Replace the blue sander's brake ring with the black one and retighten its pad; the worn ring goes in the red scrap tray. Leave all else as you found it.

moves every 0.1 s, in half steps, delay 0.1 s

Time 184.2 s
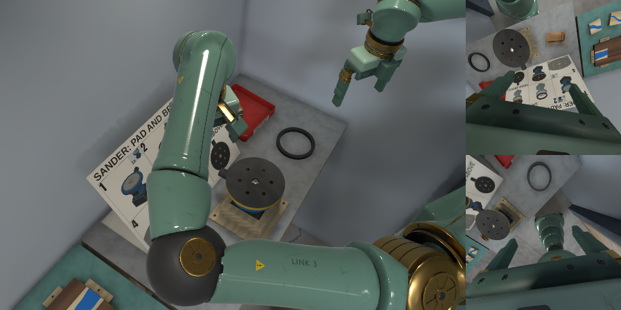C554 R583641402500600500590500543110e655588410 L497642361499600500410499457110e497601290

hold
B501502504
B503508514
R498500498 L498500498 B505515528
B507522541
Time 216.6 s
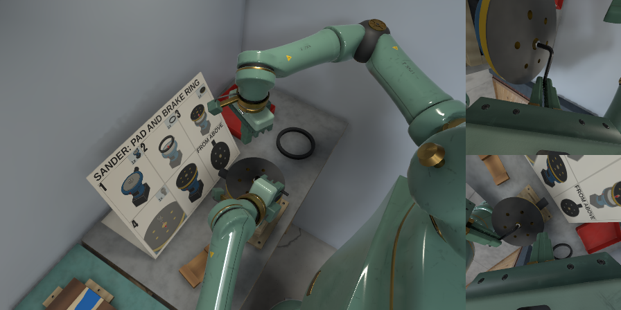C554 R522672392499600500447500585000e587621423 L542687367551550570529414542007e504687263

L509498519500460500500
L509498519500462500500e560534508
L509500519500462500500
L505500519500462500500
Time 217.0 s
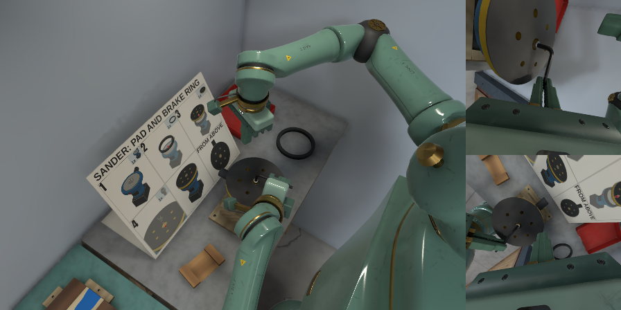C554 R522672392499600500447500585000e587621423 L544686372528550582516413548005e516694264

L505500515500470498500
L504500510500482498500
L502500502
L501498496500504500500
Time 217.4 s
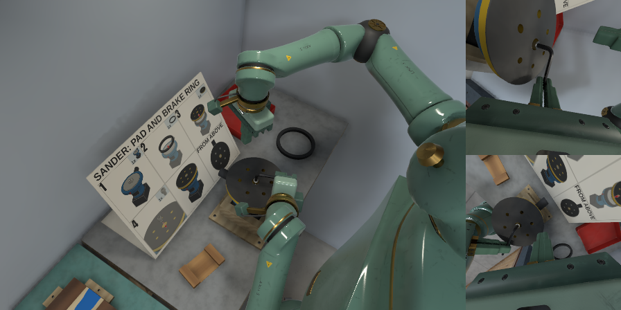C554 R522672392499600500447500585000e587621423 L544686374515550585508413549005e523696266

L503494495
L504488497
L504486497
L502488498
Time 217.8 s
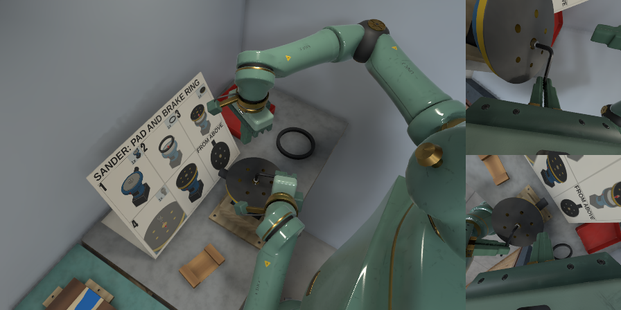C554 R522672392499600500447500585000e587621423 L544685373517550585509413549005e522696267

hold
L500496500
hold
hold
L500488498498500498500
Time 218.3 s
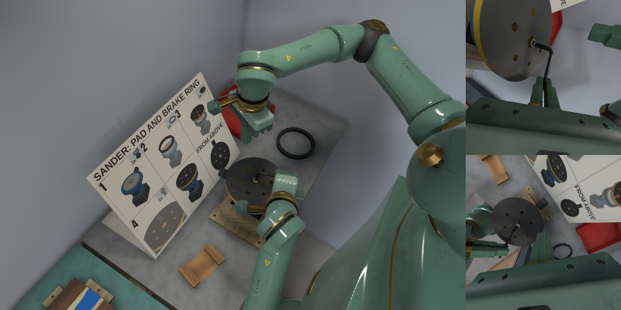C554 R522672392499600500447500585000e587621423 L544684373517550585509413549005e522695267

L498476498493500497500
L491462495482498491500
L482456489471496483500e482468560
L466460482455492473500
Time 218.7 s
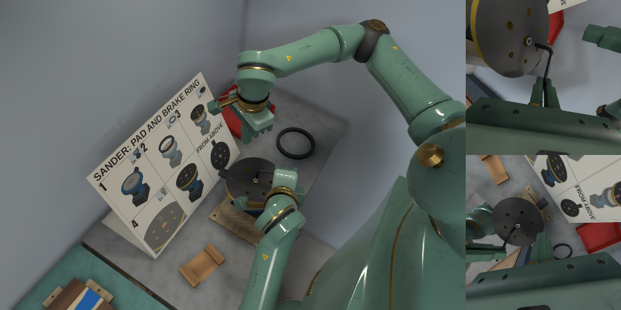C554 R522672392499600500447500585000e587621423 L543678373519556581504418557005e519691275

L451470474442488470500
L433486465436484473500
L420504459433482475500
L409522455433478477500
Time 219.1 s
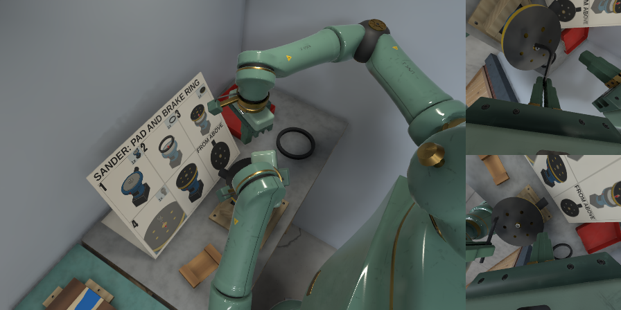C554 R522672392499600500447500585000e587621423 L531673367526579555482448583005e503676284

L404536450432476481500
L404552448433474487500
L408566449436472493500e455444488
L418582451438472497500e477464498
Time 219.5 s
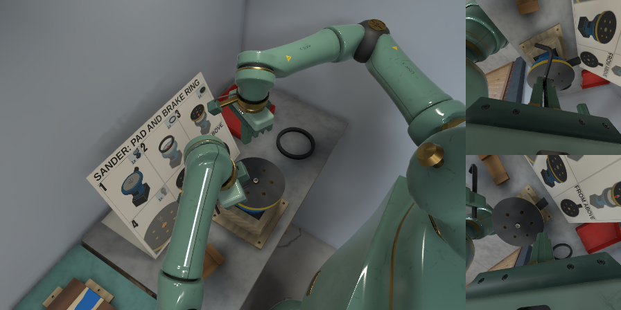C554 R522672392499600500447499585000e587621423 L513680357530593522463490593005e489663282

L431594453439474500500e492476510
L446604457444478506500e507492519
L459608461452480506500e521510527
L476610468465484508500
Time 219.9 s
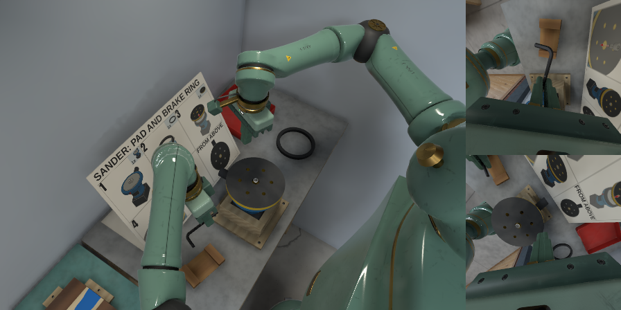C554 R522672392499600500447500585000e587621423 L497703346530593482445533576005e489658285

L490604475477490508500
L497580484489496504500
L501552492496498503500
L504524497
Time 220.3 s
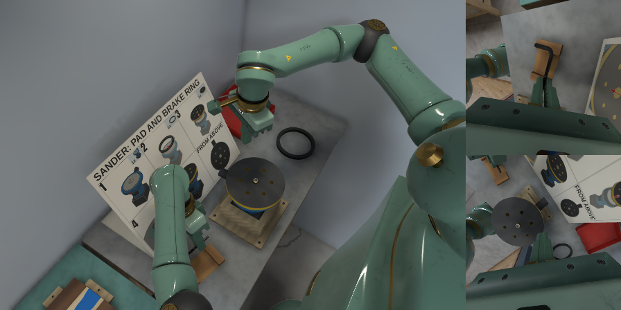C554 R522672392499600500447500585000e587621423 L494722341530590469439543566005e495665288

L502506500
L502500500
hold
hold
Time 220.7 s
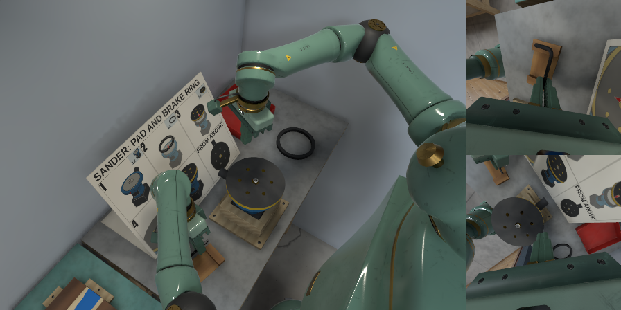C554 R522672392499600500447500585000e587621423 L495724341529591469438542566005e495665288

hold
L504504497
L507512493
L510518490
L512522488
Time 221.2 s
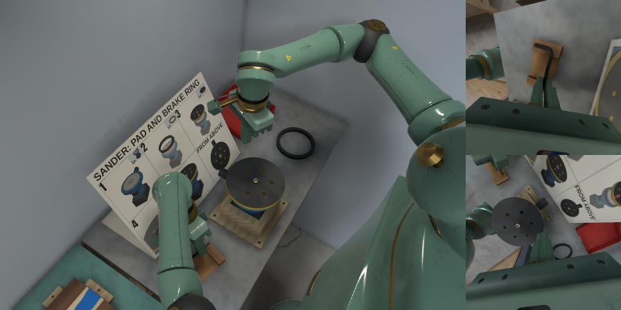C554 R522672392499600500447500585000e587621423 L496727340529591469438542566005e496667287

L508520490
L503516495
L502512500
L500508500500500500510
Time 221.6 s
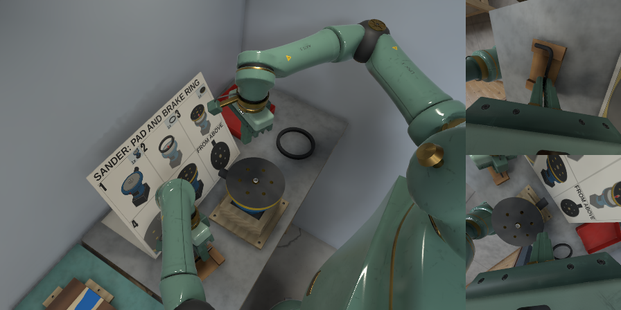C554 R522672392499600500447500585000e587621423 L497731338529591469438542566005e497669286

L500504500500500500509
hold
hold
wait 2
L498490502
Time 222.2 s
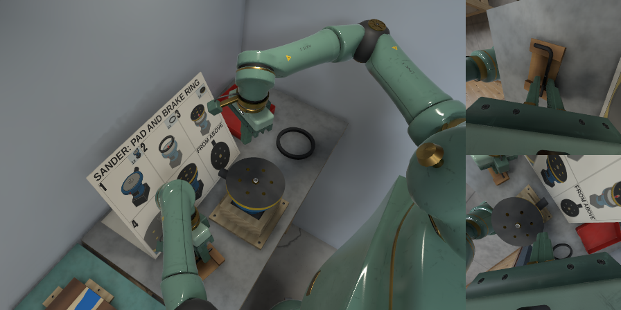C554 R522672392499600500447500585000e587621423 L497731338529590469438543566014e497669286

L495480505502498500500
L492460512508486501500
L491442516513472504500
L493432519521456502500
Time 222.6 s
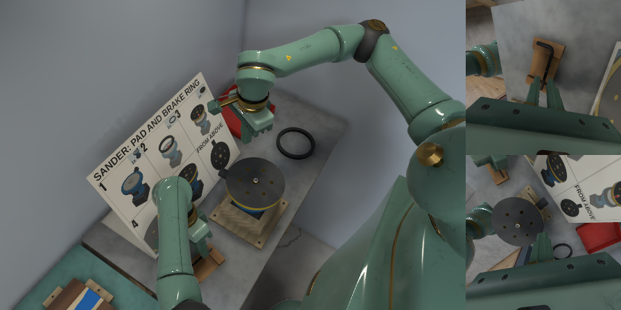C554 R522672392499600500447500585000e587621423 L495723341530593477431538561014e493667283

L500432520526442499500
L507436517530434495500e479518425
L513442516529432491500e491528424
L521446515530432487500e499534427
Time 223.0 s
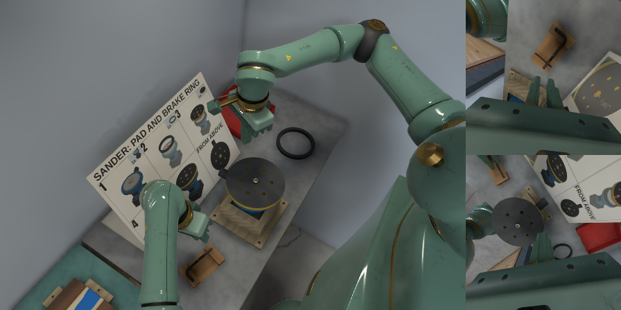C554 R522672392499600500447500585000e587621423 L496710345534593512409529531014e488669268

L525450514529434483500e510538427
L530454511530436476500e522544431
L534458510531438470514e535550433
L536462508533440466500e549556434
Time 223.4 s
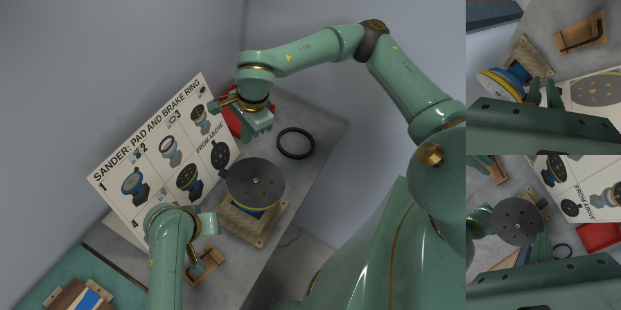C554 R522672392499600500447500585000e587621423 L503700348533581549409541494022e492678253

L538464508532442462500e563560440
L540470507533446458500e580562445
L542472507535448455500
L541476505534452453500
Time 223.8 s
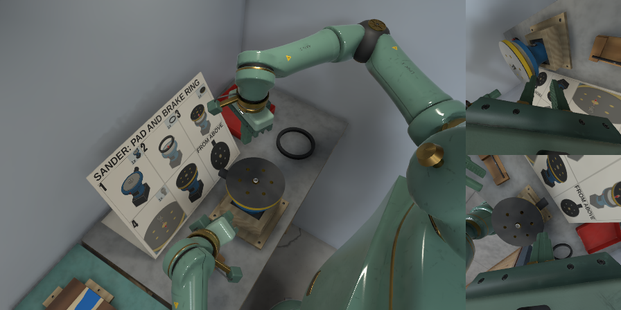C554 R522672392499600500447500585000e587621423 L511693350527556578432569474028e507691241

L539480505536456449500
L538486506537462447500
L535490504539464446500e641534473
L535498504538470449500e632520479
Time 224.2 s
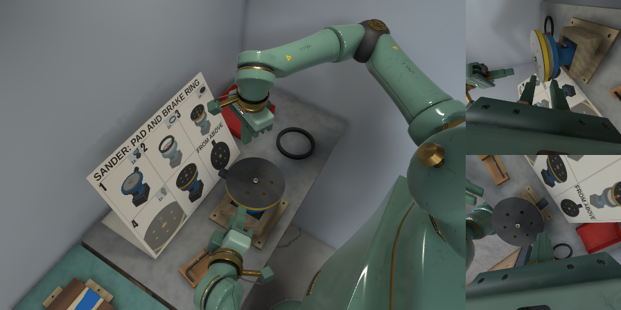C554 R522672392499600500447500585000e587621423 L520690351517524596471594482028e534700234

L535504504534476453500
L529508505524484465500
L521512504515490479500
L513508502507496491500
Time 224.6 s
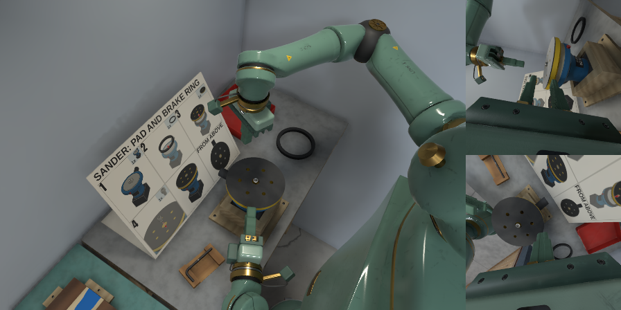C554 R522672392499600500447500585000e587621423 L526691352508502600497600499028e550701232

hold
hold
L500500500
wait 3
L502504502
L503508506
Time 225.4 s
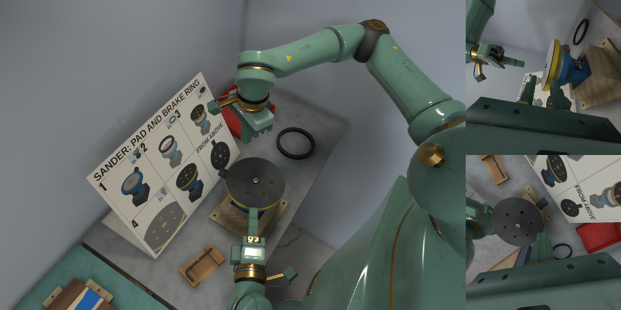C554 R522672392499600500447500585000e587621423 L527691352508501600499600499028e550701231

L506514511
L507518515
L507514517
L505510515498500500490
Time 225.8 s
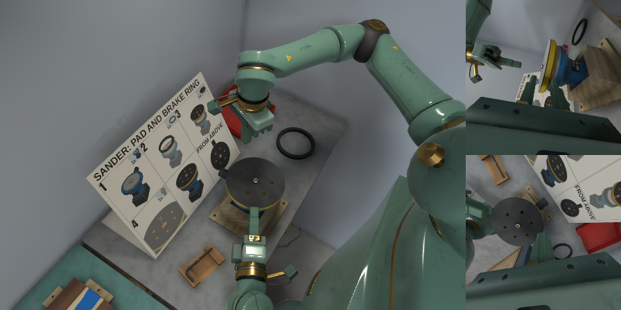C554 R522672392499600500447500585000e587621423 L528695355508501600499600499028e550701234

L502506514
L502500510
L501500506
L501500506
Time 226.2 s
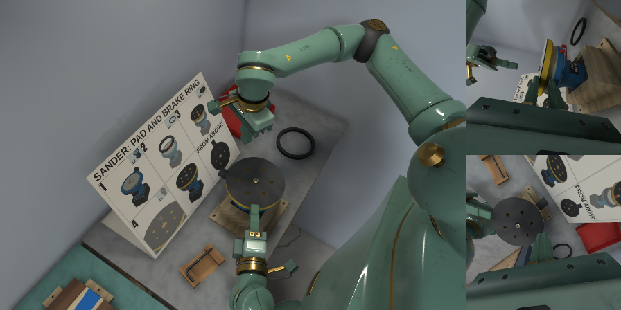C554 R522672392499600500447500585000e587621423 L528696358508502600498600499018e551702236

L501500506
L501500504
hold
hold
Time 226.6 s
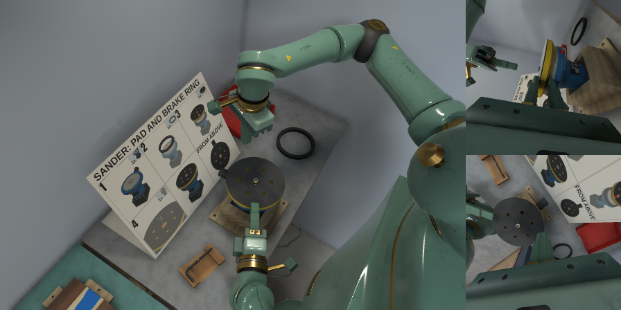C554 R522672392499600500447500585000e587621423 L529696359508502600498600498018e551702237

L500500502500500500482
hold
hold
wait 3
L500496502
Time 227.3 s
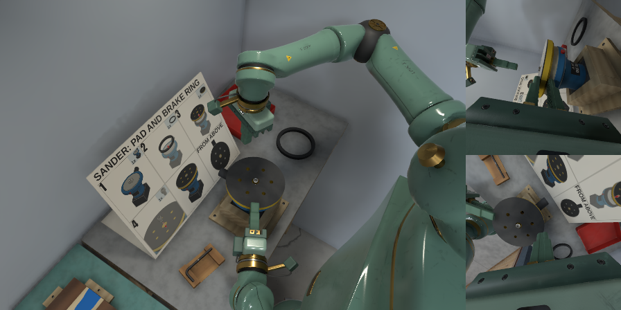C554 R522672392499600500447500585000e587621423 L529695359508501600498600499016e551702237

L500490502
L500476500
L502464500
L502464500
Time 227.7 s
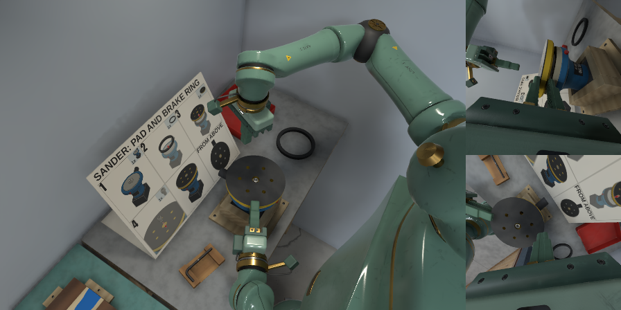C554 R522672392499600500447500585000e587621423 L528692359508503600498600498016e552702238

L502470500504500499500
L500482500
hold
hold
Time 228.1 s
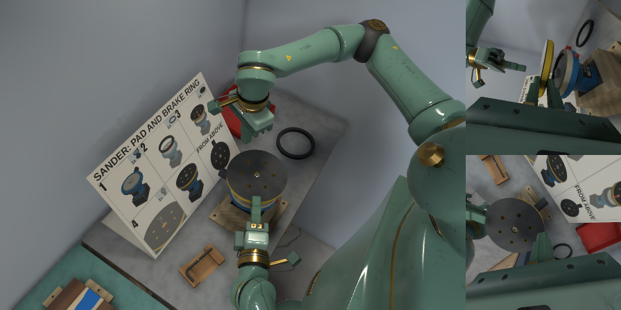C554 R522672392499600500447500585000e587621423 L528688359508501600499600499016e552702239

hold
R508494490 L488496492500498500500e504500499
R517490479500498500500 L471492483502496500500
R533494458500490500500 L447488465502490500500
R546508439500482500526 L426486448502486500500
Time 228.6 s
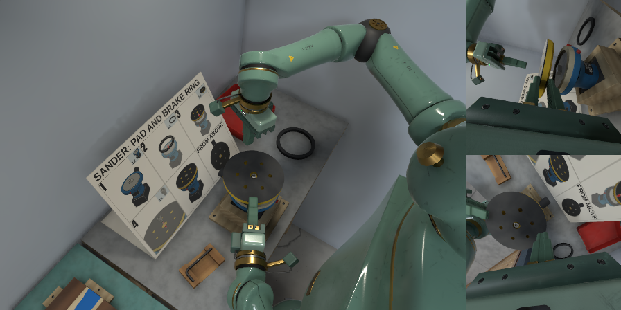C554 R524671389499600500445499584000e588621424 L524687356506501600499600499016e551702237

R554530428500474500500 L417484431502484498500
R558552425500466498500 L419486419504484497500e481486436
R553566432500462498500 L427490407502484500500
R543568444498462500500 L440494401502486500500
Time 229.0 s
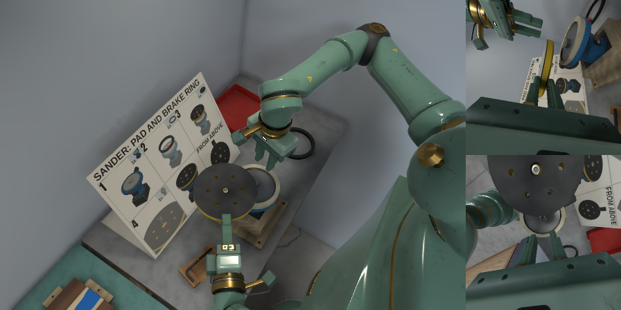C554 R534677376499600501431499573026e588624424 L509684343496500600500600500016e547700227

R528556463498470500500 L456496402
R517540479500480500500 L470498408502496500500e497456413
R508520490500490500500 L481498428e512466441
L492498455e515480467
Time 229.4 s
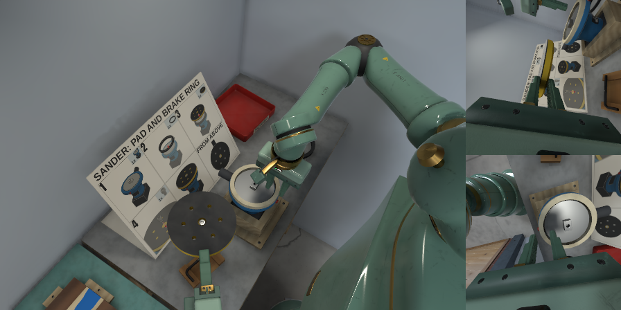C554 R541690367499600501416499555026e587631423 L498683320489500599501600500016e545690205

L499500480e510492486
L499500494500500502500e506498497
Le502500502
R500500500
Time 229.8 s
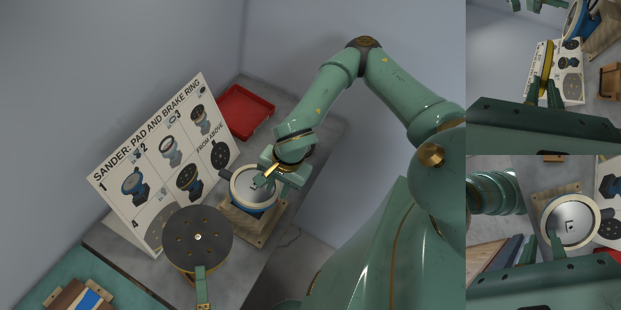C554 R541690367499600500416499555026e587631423 L497683316489500599500600500016e546689203

hold
hold
R500508500
R502518500
R502526500
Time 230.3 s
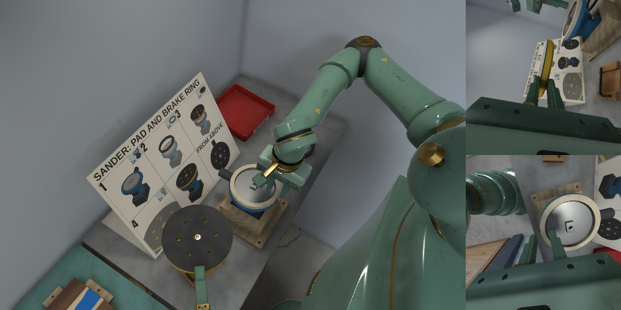C554 R541692367499600500416499555026e587632423 L497683316489500599500600500016e546689203

R500528500e498510498
R500524500
R502514500500498500500
R502506500
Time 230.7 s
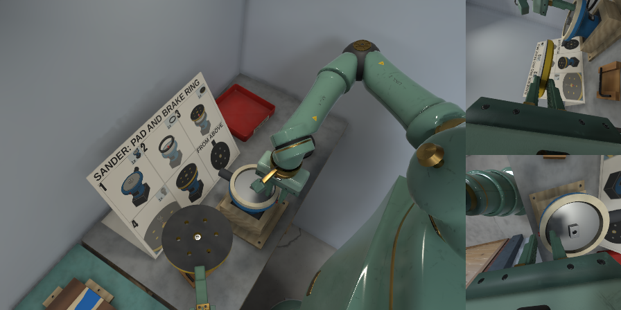C554 R541697367499600500416499555026e587634423 L497684316489500599500600500016e545689203

L502498500
hold
R500498498500500500474
hold
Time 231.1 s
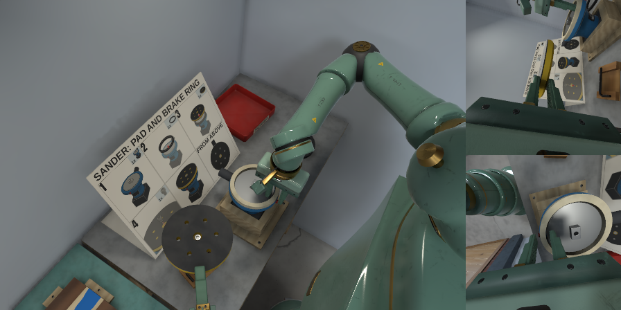C554 R541698367500600500416499554026e587634423 L497683316489500599500600500016e546689203

hold
hold
hold
hold
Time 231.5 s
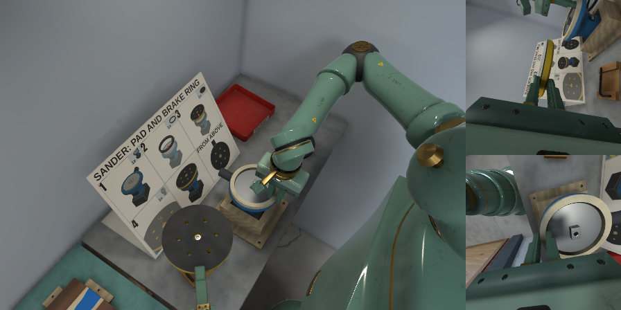C554 R541698367500600500416499554010e587634423 L497683316489500599500600500016e546689203

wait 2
R500494500
R500486500
R502472500
R502460500
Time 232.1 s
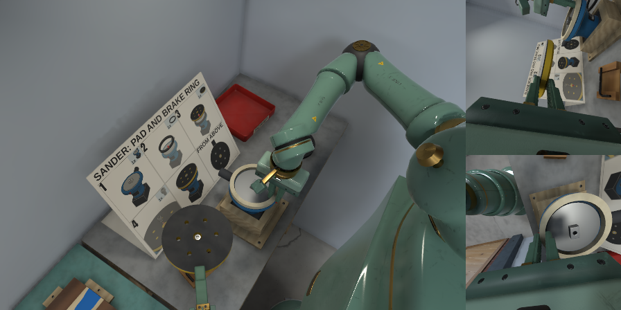C554 R541696367500600500416500554010e587633423 L497683316489500599500600500016e546689203

R500458500
R500466500
R500480500
hold
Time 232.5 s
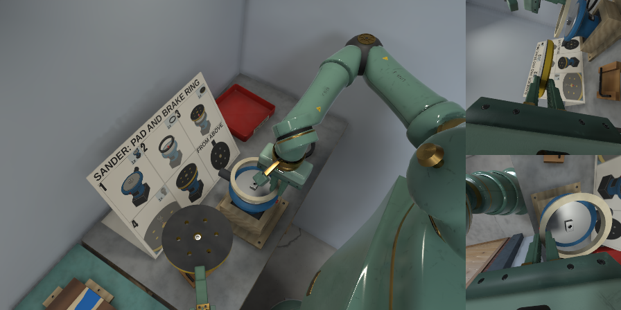C554 R541688367499600500416499554010e587629423 L497683316489500599500600500016e546689203

hold
hold
R499486508500504500500
R500472520500508500500
